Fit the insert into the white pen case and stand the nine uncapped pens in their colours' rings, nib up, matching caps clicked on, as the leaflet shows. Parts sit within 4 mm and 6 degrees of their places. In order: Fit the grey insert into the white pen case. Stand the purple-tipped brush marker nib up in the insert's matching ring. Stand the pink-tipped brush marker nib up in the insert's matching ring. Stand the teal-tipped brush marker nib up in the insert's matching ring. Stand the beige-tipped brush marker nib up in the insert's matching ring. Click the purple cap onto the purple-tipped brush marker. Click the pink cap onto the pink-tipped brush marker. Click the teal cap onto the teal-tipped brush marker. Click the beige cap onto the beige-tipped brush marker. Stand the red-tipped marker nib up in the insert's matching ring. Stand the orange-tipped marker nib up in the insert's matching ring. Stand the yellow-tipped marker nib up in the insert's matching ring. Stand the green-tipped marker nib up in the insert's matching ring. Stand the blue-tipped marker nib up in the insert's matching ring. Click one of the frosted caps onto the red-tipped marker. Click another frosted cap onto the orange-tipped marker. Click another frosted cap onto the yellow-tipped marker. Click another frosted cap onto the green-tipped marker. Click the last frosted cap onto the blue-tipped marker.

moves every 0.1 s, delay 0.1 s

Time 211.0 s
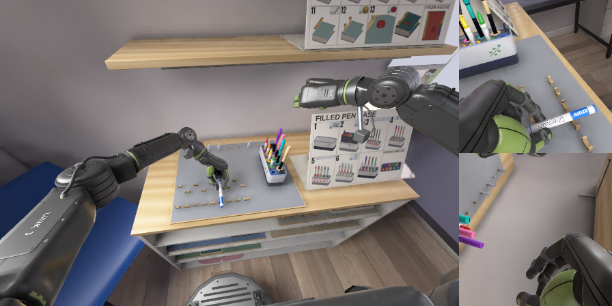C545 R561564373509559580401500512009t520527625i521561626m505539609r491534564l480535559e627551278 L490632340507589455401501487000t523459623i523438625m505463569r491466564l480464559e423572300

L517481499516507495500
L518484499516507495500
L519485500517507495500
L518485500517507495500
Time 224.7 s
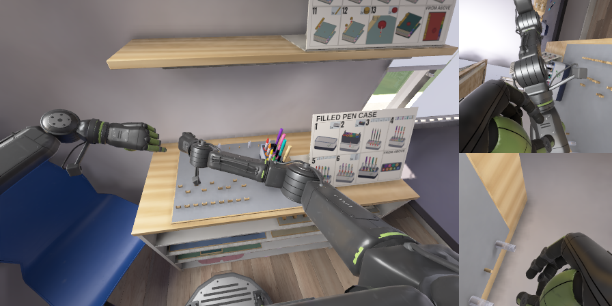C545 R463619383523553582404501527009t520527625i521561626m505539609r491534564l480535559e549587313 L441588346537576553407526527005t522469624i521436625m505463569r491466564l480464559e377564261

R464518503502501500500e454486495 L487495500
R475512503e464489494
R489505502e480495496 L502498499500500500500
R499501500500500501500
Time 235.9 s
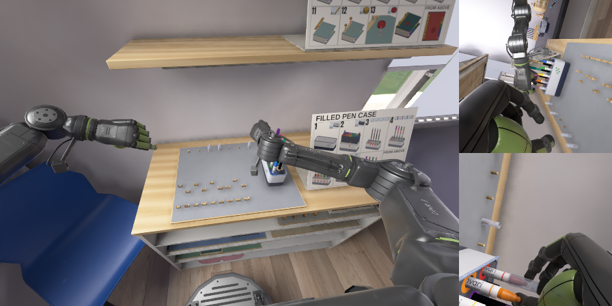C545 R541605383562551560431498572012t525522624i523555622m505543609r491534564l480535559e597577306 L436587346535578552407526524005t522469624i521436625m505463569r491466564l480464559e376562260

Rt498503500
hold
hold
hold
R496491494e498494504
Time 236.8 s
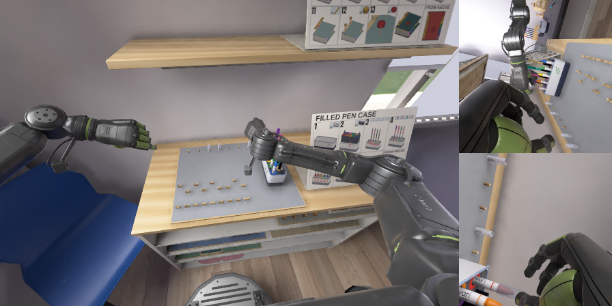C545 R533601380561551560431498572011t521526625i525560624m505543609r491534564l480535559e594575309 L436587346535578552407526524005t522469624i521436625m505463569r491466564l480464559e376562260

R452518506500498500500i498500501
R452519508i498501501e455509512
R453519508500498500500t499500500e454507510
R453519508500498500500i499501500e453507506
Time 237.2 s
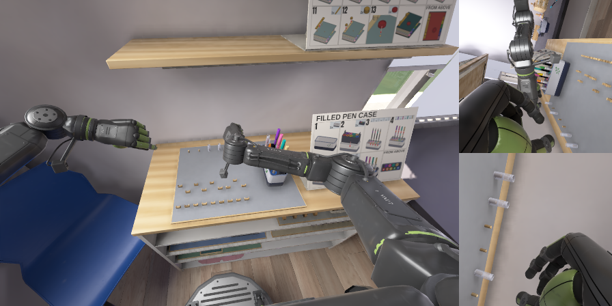C545 R513609383560551561429499571010t520527625i522560625m505543609r491534564l480535559e576580314 L436587346535578552407526524005t522469624i521436625m505463569r491466564l480464559e376562260

R453519508500498500500e452507503
R452519508500498500500
R452519508500497500500
R453519508
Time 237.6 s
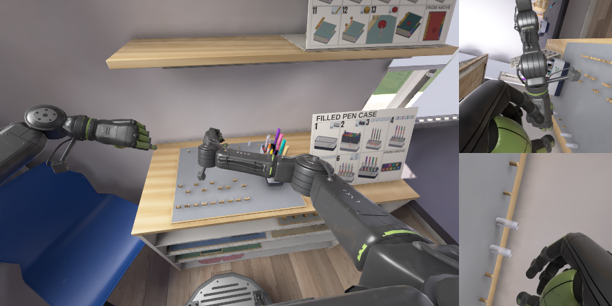C545 R492618387559551562428500569010t520527625i521561625m505543609r491534564l480535559e555583316 L436587346535578552407526524005t522469624i521436625m505463569r491466564l480464559e376562259

R455519507500498501500e447493494
R463516506500498501500e453490493
R473509505500498501500
R486505502
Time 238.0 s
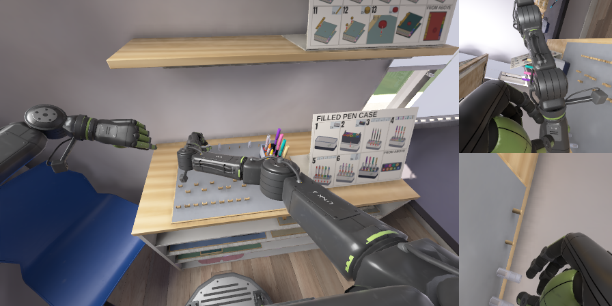C545 R474626390558551563426500567011t520527625i521561625m505543609r491534564l480535559e533582312 L436587346535578552407526524005t522469624i521436625m505463569r491466564l480464559e377562260

hold
hold
hold
hold
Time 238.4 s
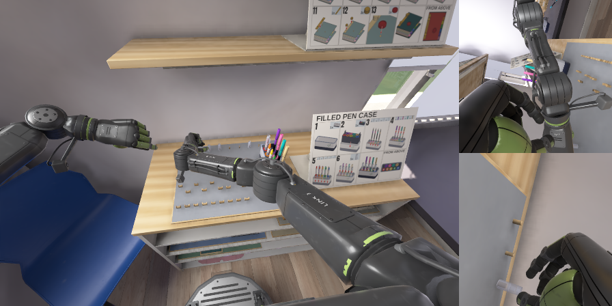C545 R471627390557552564426500567011t520527625i521561625m505543609r491534564l480535559e528581311 L436587346535578552407526524005t522469624i521436625m505463569r491466564l480464559e377562260

hold
R506506505
R512512511
R513512512
R511508509
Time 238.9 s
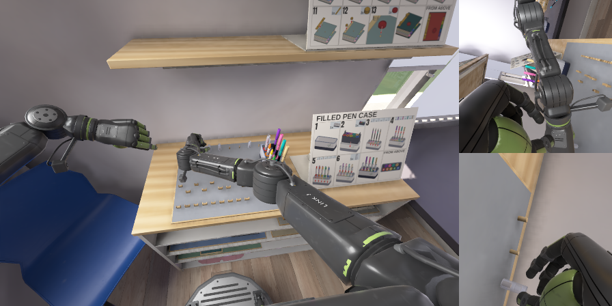C545 R474629393557552564425500567011t520527625i521561625m505543609r491534564l480535559e529582310 L436587346535578552407526524005t522469624i521436625m505463569r491466564l480464559e377562260

R506504504
hold
hold
hold
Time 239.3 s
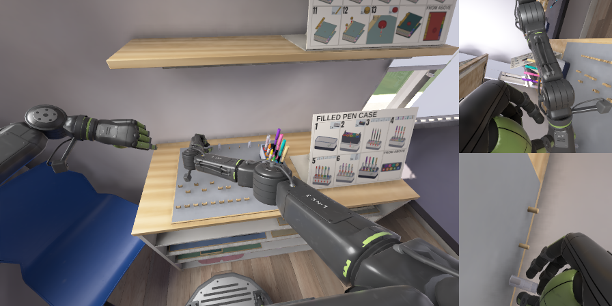C545 R476632395557552564425500567011t520527625i521561625m505543609r491534564l480535559e529583310 L436587346535578552407526524005t522469624i521436625m505463569r491466564l480464559e377562260

Rt500507500i500496500m500498501
Ri500492497
Ri500492497m500499501
Rt500503500i500492497m500501502
Rt500506500i500492497m500501503
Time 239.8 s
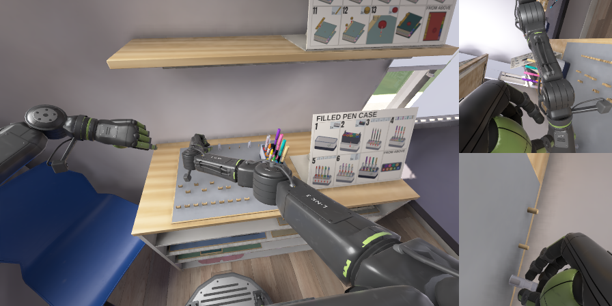C545 R476632395557552564425500567003t520531625i521556624m505541610r491534564l480535559e529583310 L436587346535578552407526524005t522469624i521436625m505463569r491466564l480464559e377562260

Rt500509499i499492497m500502503
Rt500511498i499492497m500502503
Rt500511497m500503504
Rt501511496
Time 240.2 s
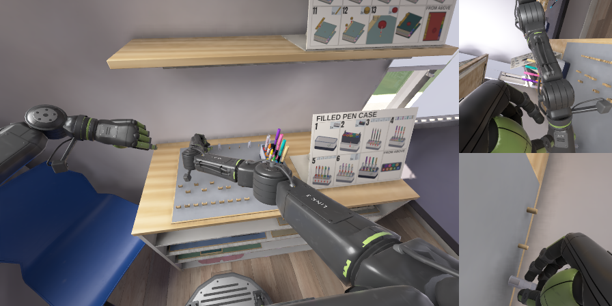C545 R476632395557552564425500567002t519531626i522555624m505542612r491534564l480535559e529583310 L436587346535578552407526524005t522469624i521436625m505463569r491466564l480464559e377562260

Rm500504504
hold
hold
Rt501494500i500504500m500501501
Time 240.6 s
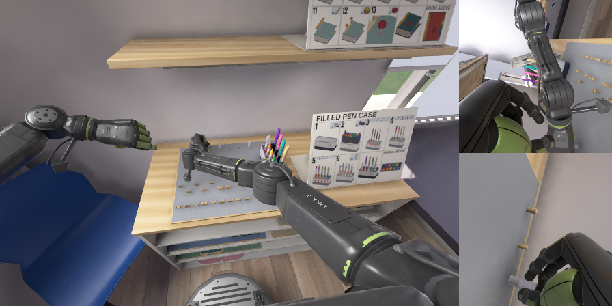C545 R476632396557552564425500567002t520532625i522555624m505542613r491534564l480535559e529583310 L436587346535578552407526524005t522469624i521436625m505463569r491466564l480464559e377562260

Rt503491500m500502501
Rt504491500i499504500m500502502
Rt501495500i500504500m500503502
Rt499501500i500502500m500504503
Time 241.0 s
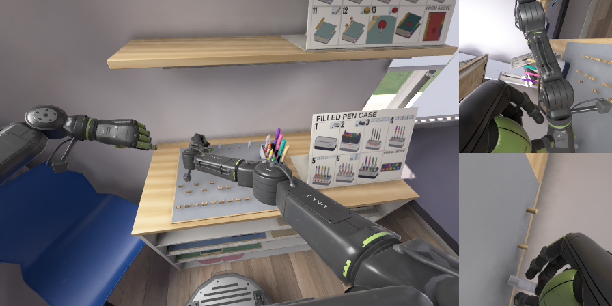C545 R476632396557552564425500567013t523524625i522559624m505542613r491534564l480535559e529583310 L436587346535578552407526524005t522469624i521436625m505463569r491466564l480464559e377562260

Rt498503500
Rm500504504
Rt499502500
Rm500502502
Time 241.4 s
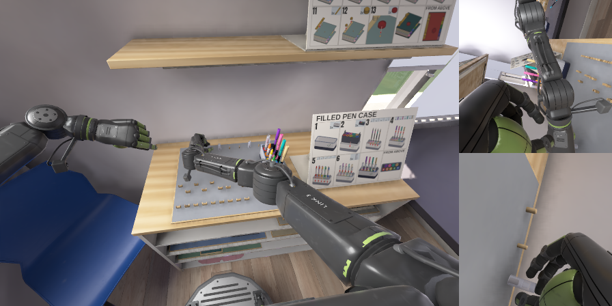C545 R476632396557552564425500567012t521526625i522561624m505544615r491534564l480535559e528583310 L436587346535578552407526524005t522469624i521436625m505463569r491466564l480464559e377562260

Rm500500501
R502500499500500500500m500499499
Rm500498498
Rm500497497
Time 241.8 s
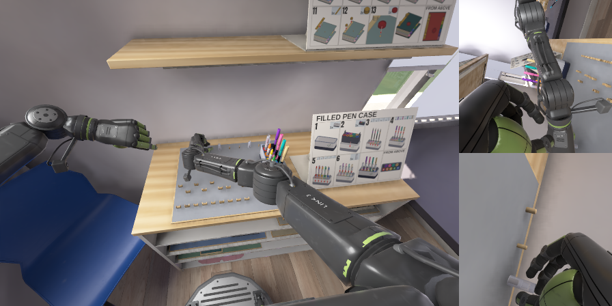C545 R476632396557552564425500567011t521527625i522561624m505544615r491534564l480535559e529583310 L436587346535578552407526524005t522469624i521436625m505463569r491466564l480464559e377562260

R502499500m500497497
R503498500
Rm500501501
R502498500i500499500m500502502
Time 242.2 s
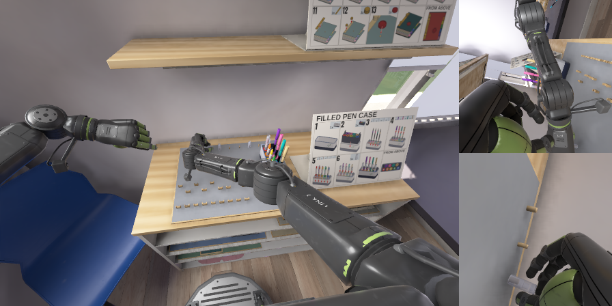C545 R477632396557552564425500567009t521527625i522561624m505541612r491534564l480535559e529583310 L436587346535578552407526524005t522469624i521436625m505463569r491466564l480464559e377562260

Rt499501500i500499501
Ri499498500m500501501
Rt499501500i499498501
Ri500499501
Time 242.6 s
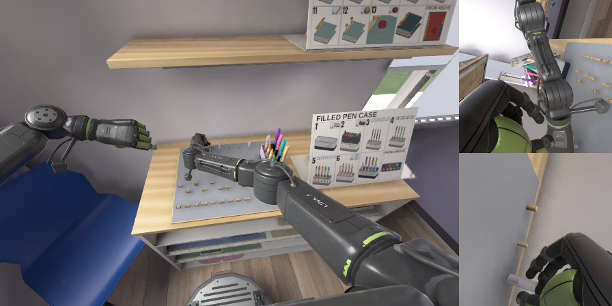C545 R477632396557552564425500567009t520527625i521559624m505542614r491534564l480535559e529583310 L436587346535578552407526524005t522469624i521436625m505463569r491466564l480464559e377562260

Rt500501500i500500501
Rt500506500i500492497
hold
Ri500492497
Rt500507499i499492497
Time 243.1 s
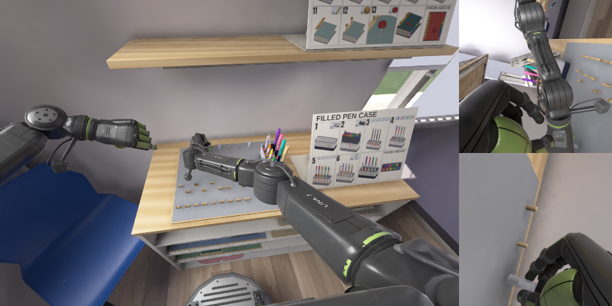C545 R477632396557552564425500567004t520530625i521555624m505542614r491534564l480535559e529583310 L436587346535578552407526524005t522469624i521436625m505463569r491466564l480464559e377562260

Rt500510497
Rt499512496i499492496
Rt500514496
Rt501514496m500501501
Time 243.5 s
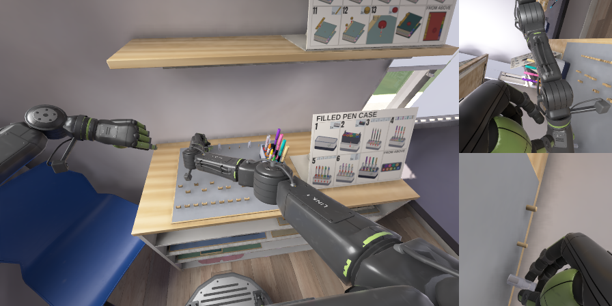C545 R477632396557552564425500567002t519531625i521554623m505543614r491534564l480535559e529583310 L436587346535578552407526524005t522469624i521436625m505463569r491466564l480464559e377562260

Rt502513497
hold
hold
hold
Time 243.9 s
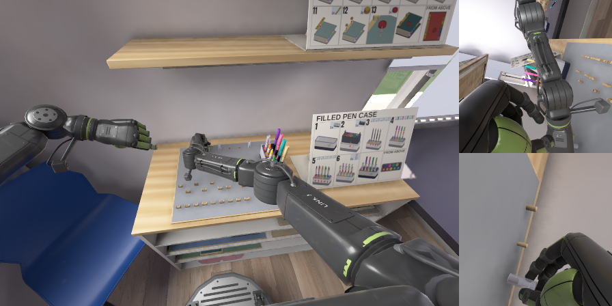C545 R477632396557552564425500567001t519533625i521555624m505543614r491534564l480535559e529583310 L436587346535578552407526524005t522469624i521436625m505463569r491466564l480464559e377562260

Rt503491500i500504500
Rt505492499i499504500m500500499
Rt506493499i499504500
Rt501497500i500504500
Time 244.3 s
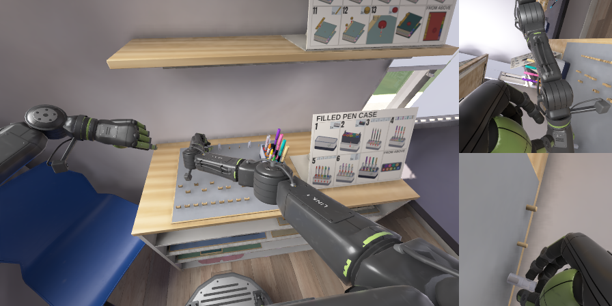C545 R477632396557552564425500567008t522528625i521557623m505543614r491534564l480535559e529583310 L436587346535578552407526524005t522469624i521436625m505463569r491466564l480464559e377562260

Rt497501500i501502501
Rt496503501i501499501m500500501
Rt497503500i500497500
Ri500498500
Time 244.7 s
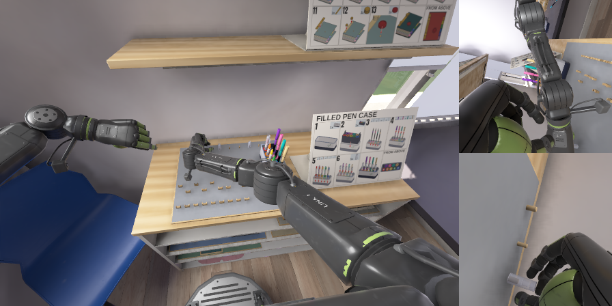C545 R477632396557552564425500567011t522526625i521561624m505543613r491534564l480535559e529583310 L436587346535578552407526524005t522469624i521436625m505463569r491466564l480464559e377562260

Rt499501500i500500501
Ri500500501
Ri500501501
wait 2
R500499498
R499499497
hold
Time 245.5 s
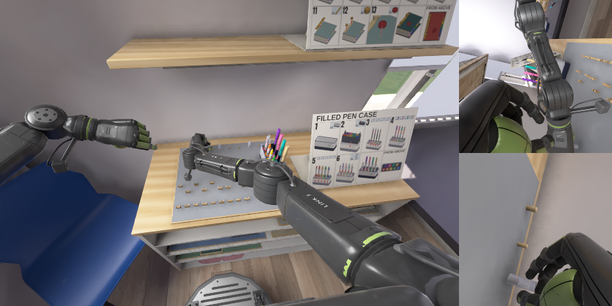C545 R476632396557552564425500567008t520528625i521560626m505543614r491534564l480535559e529583310 L436587346535578552407526524005t522469624i521436625m505463569r491466564l480464559e377562260

R501498498
hold
hold
hold
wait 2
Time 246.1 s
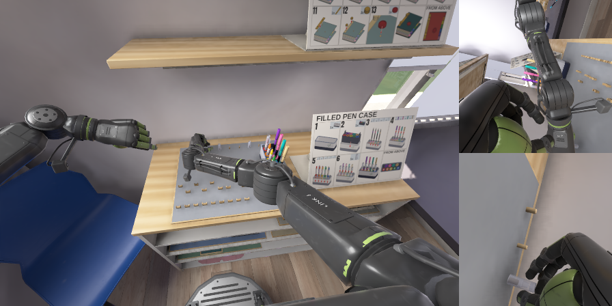C545 R476632395557552564425500567008t520528625i521560626m505543614r491534564l480535559e529583310 L436587346535578552407526524005t522469624i521436625m505463569r491466564l480464559e377562260

R502498499
hold
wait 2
Rt500505500i500492497
hold
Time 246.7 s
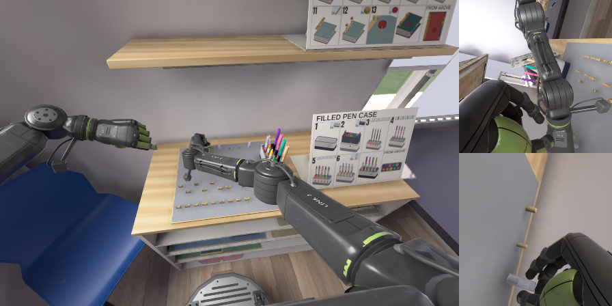C545 R476631395557552564425500567008t520529625i521559625m505543614r491534564l480535559e529583310 L436587346535578552407526524005t522469624i521436625m505463569r491466564l480464559e377562260

Ri500492497
Rt499506499i499492497
Rt499510498
Rt499513497i499492497
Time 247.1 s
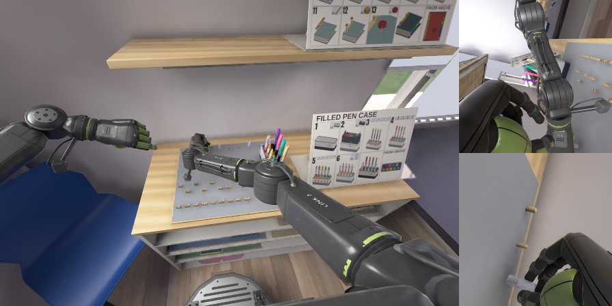C545 R476631395557552564425500567004t519530626i521554623m505543614r491534564l480535559e529583310 L436587346535578552407526524005t522469624i521436625m505463569r491466564l480464559e377562260

Rt500514497
Rt502515496
Rt503515496m500500499
hold
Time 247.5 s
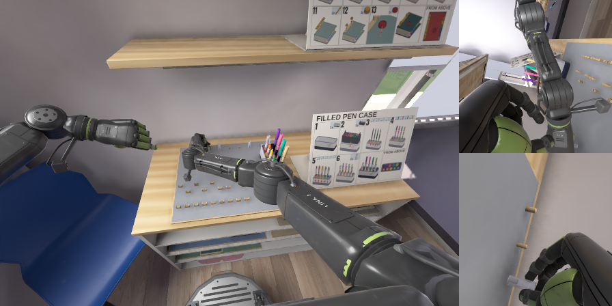C545 R476631395557552564425500567002t518532625i521555624m505543614r491534564l480535559e529583310 L436587346535578552407526524005t522469624i521436625m505463569r491466564l480464559e377562260

Rt503502499
Rt503501499m500500501
R502497499t503501499
R502485499t503506498
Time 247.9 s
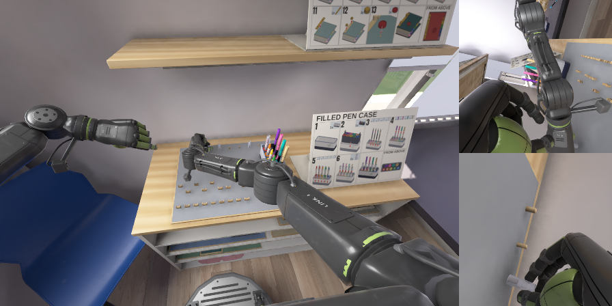C545 R476631395557552564425500567004t520529626i521553623m505543614r491534564l480535559e529583310 L436587346535578552407526524005t522469624i521436625m505463569r491466564l480464559e377562260

R504473498t501510497
R517468493t501514497
R534471488500501500500e545493515
R545474485500502500500e553494512
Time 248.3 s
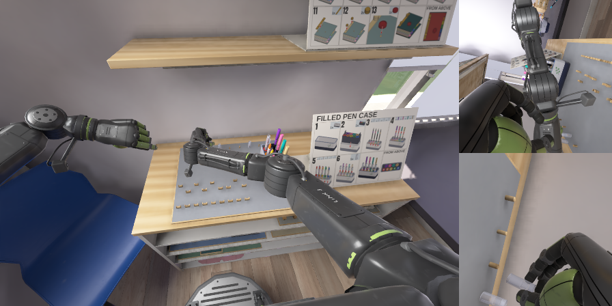C545 R481621394557552564425500567004t521530625i521553623m505543614r491534564l480535559e536581314 L437587346535578552407526524005t522469624i521436625m505463569r491466564l480464559e377562260

R548477483500503500500e552494507
R549478483t497505499
R549478483500502499500t495507499
R549478483500503499500t495509498
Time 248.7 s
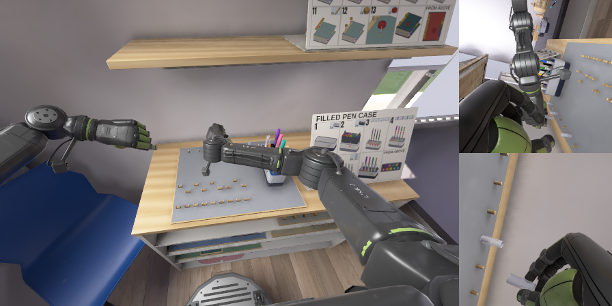C545 R500612387558552563427499568004t519530626i521554624m505543614r491534564l480535559e559578318 L436587346535578552407526524005t522469624i521436625m505463569r491466564l480464559e376562259

R549478483t498511498
R550478483499503500500t501513497m500500499e546488492
R550478484t503515496e544485490
R549478484500503500500
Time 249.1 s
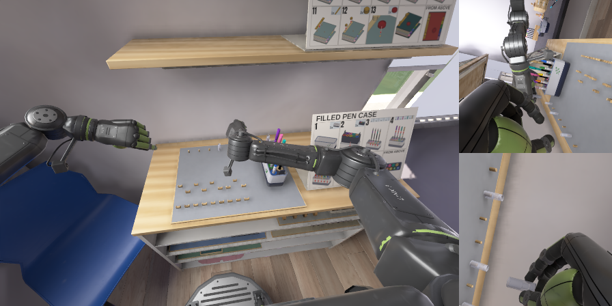C545 R521602380561552561429500571003t517531626i521553624m505543613r491534564l480535559e579575315 L436587346535578552407526524005t522469624i521436625m505463569r491466564l480464559e376562259

R548479484t505504498m500500501
R541486486500502500500t506504498
R532493489t506505498
R518498493t504509498
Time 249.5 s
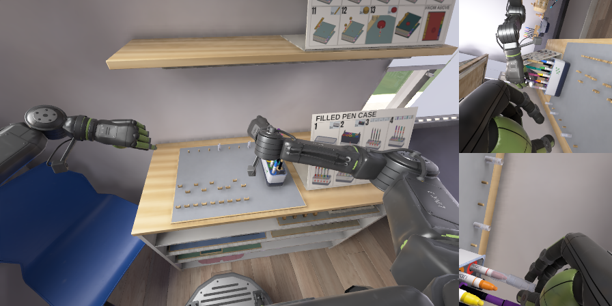C545 R539595374562552559431499572004t521529625i521553623m505543614r491534564l480535559e597570309 L436587346535578552407526524005t522469624i521436625m505463569r491466564l480464559e376562260

Rt501513497
R500500499500501499500t499513497
hold
hold
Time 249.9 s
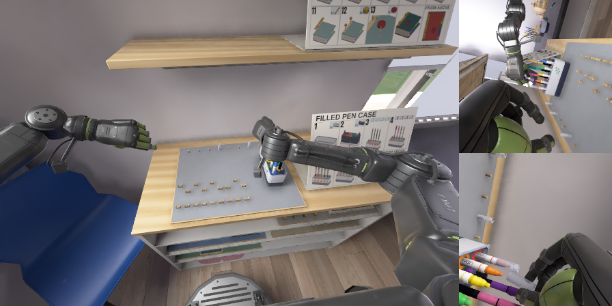C545 R542595373563551559432500573003t522531625i521554624m505543614r491534564l480535559e601569306 L436587346535578552407526524005t522469624i521436625m505463569r491466564l480464559e376562260

hold
hold
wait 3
R500501500499500500500
R500503501497500498500
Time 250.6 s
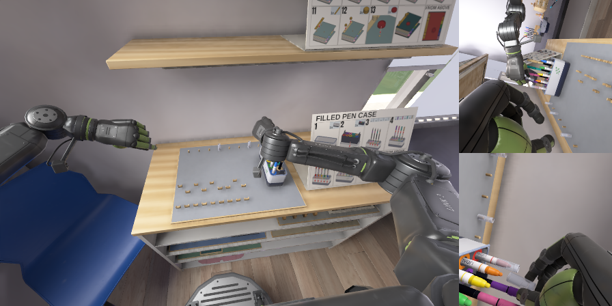C545 R542595373563551559432500573003t522531625i521554624m505543614r491534564l480535559e601569307 L436587346535578552407526524005t522469624i521436625m505463569r491466564l480464559e376562260

R500504501496500496500
R499504501495500495500
R499504501496500496500
R501504500
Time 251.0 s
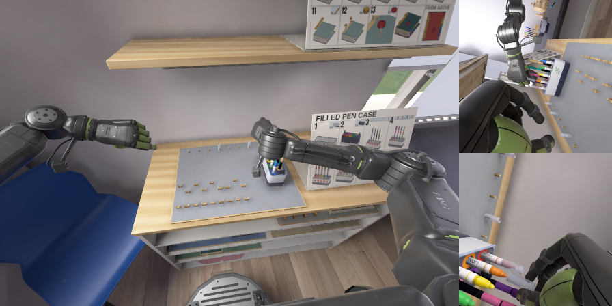C545 R541597374565551556432508573003t522531625i521554624m505543614r491534564l480535559e599569308 L436587346535578552407526524005t522469624i521436625m505463569r491466564l480464559e376562260

R501505499
R501505499
R501504499
hold
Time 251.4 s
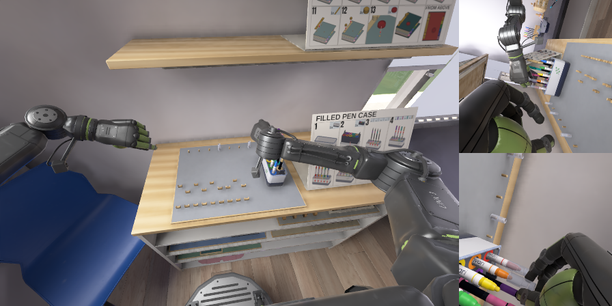C545 R542599374566551555432510573003t521531625i521554624m505543614r491534564l480535559e598570308 L436587346535578552407526524005t522469624i521436625m505463569r491466564l480464559e376562260

hold
hold
R500509498e500501500
R500517498
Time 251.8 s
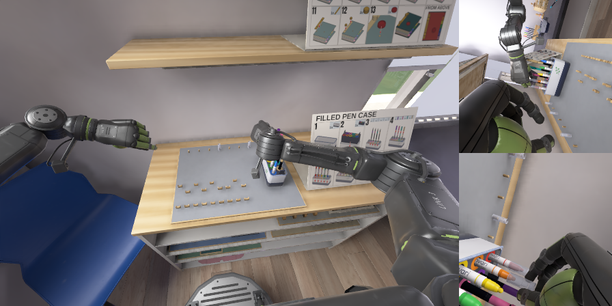C545 R542600374566551555432510573003t521531625i521554624m505543614r491534564l480535559e598570308 L436587346535578552407526524005t522469624i521436625m505463569r491466564l480464559e376562260

R500517499
R501512500
R502515499t499505500
R503518499t498507499
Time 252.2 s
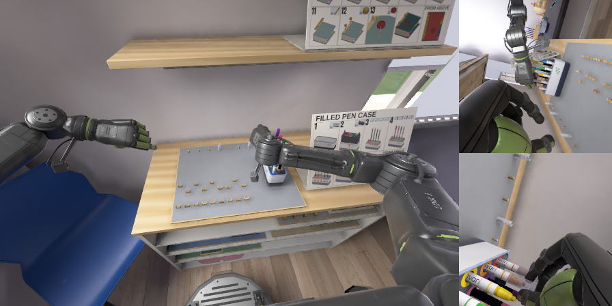C545 R541605375566550556432509573002t520531625i521553623m505542614r491534564l480535559e598572308 L436587346535578552407526524005t522469624i521436625m505463569r491466564l480464559e376562260

R504520499t498509498m500501501
R504522497t498512497
Rt500515496
R503521496t502516496
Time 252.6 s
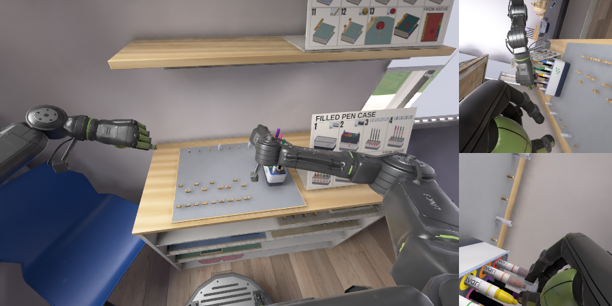C545 R542605376566549557432507573001t518529626i521550622m505540610r491534564l480535559e598573309 L436587347535578552407526525005t522469624i521436625m505463569r491466564l480464559e377562261

R503515497
R503509497
R503505497
R502502497t501504499
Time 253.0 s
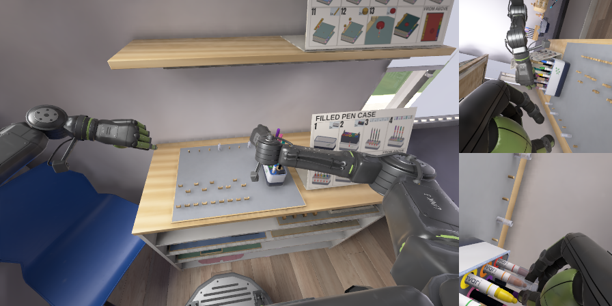C545 R542605376566550556432509573000t519530626i521551623m505541610r491534564l480535559e598572309 L436587347535578552407526524005t522469624i521436625m505463569r491466564l480464559e376562261

R501502498t501506498
Rt501507498m500501502
Rt501510497
Rt501512497
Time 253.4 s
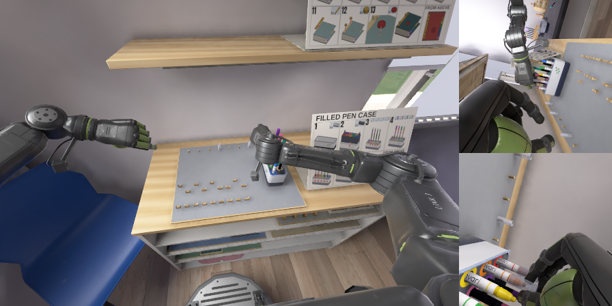C545 R542605375566551555432510573001t519530625i521551623m505540611r491534564l480535559e598572308 L436587346535578552407526524005t522469624i521436625m505463569r491466564l480464559e376562260

Rt502514497
hold
hold
R501507497
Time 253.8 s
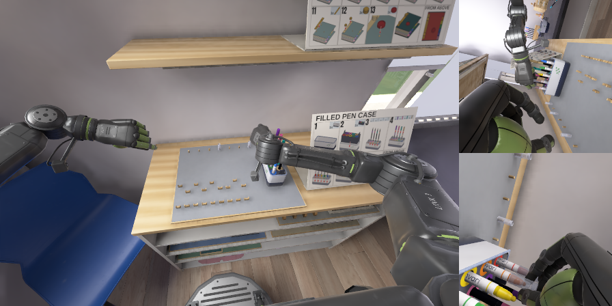C545 R542605375566551555432509573000t520532625i521552623m505541611r491534564l480535559e598572308 L436587346535578552407526524005t522469624i521436625m505463569r491466564l480464559e376562260

R501512497
R501516497
R502521497t500503499
R502524497t499503498
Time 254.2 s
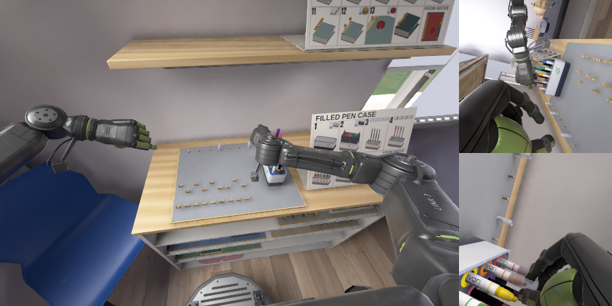C545 R542605375566550556432508573000t520532625i521552623m505541611r491534564l480535559e598573308 L436587346535578552407526524005t522469624i521436625m505463569r491466564l480464559e376562260

R503526497t499504498
Rt499509497i500496498
R503524496t500513497i500496498m500503504
R503516496t501511498i500495498
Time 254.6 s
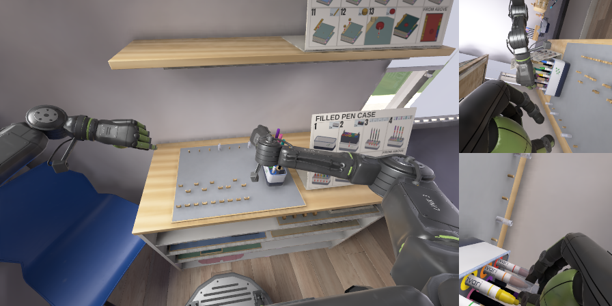C545 R542606377566549557432508573000t519529625i521547621m505536605r491534564l480535559e598573309 L436587347535578552407526525005t522469624i521436625m505463569r491466564l480464559e377562261

R502508496
R503503497t502506499e500496501
R502499497t503510499
R502499497
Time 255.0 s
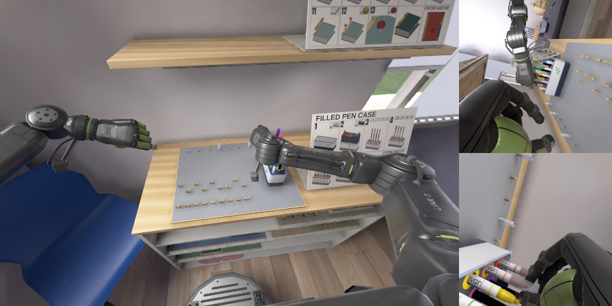C545 R542606375566551555432510573000t519529625i521547621m505536605r491534564l480535559e598572308 L436587347535578552407526524005t522469624i521436625m505463569r491466564l480464559e376562260

Rm500502503
Rt500511498i499494497
Rt500511498m500500501
Rt501496500i501506502m500500499
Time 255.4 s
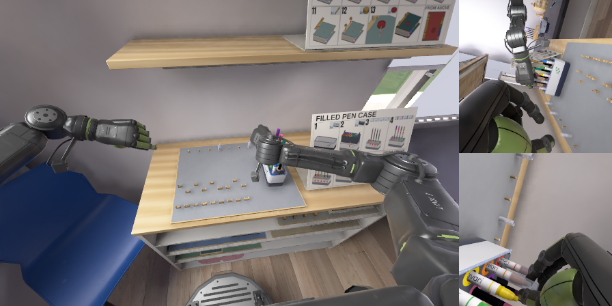C545 R542605375566551555432510573000t520531626i522548622m505538608r491534564l480535559e598571308 L436587346535578552407526524005t522469624i521436625m505463569r491466564l480464559e376562260

Rt503494499i500505501m500500499
Rt505497498
Rt502494499i500505501m500500501
Rt498493500i501506502
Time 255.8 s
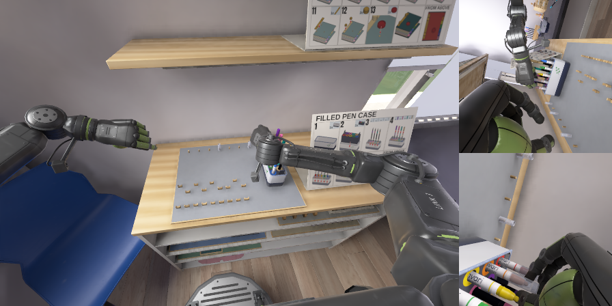C545 R542605375566551555432510573004t524527625i522553623m505538607r491534564l480535559e598571308 L436587346535578552407526524005t522469624i521436625m505463569r491466564l480464559e376562260

Rt496494500
hold
hold
hold
hold
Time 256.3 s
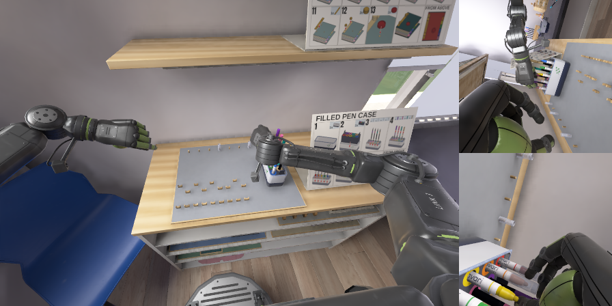C545 R542605375566551555432510573013t520521624i523559625m504538608r491534564l480535559e598571308 L436587346535578552407526524005t522469624i521436625m505463569r491466564l480464559e376562260

R494490494t500500501
R486481491
R472489497t500502500i500501500
R460505505501500501500t499504500i499501500
